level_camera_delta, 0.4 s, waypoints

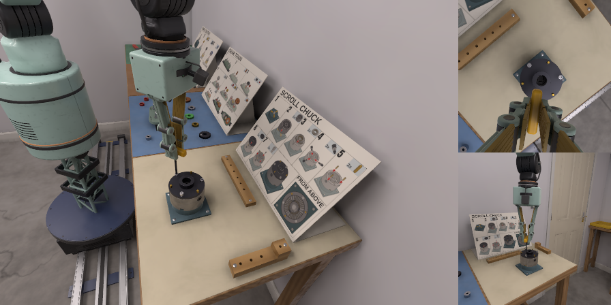R -109 364 459, 0 100 0, -44 0 -90, 14. Base. Camera 1419, 6 62 78, 100 -9 0

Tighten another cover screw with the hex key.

R500496500500470500496 B500500500
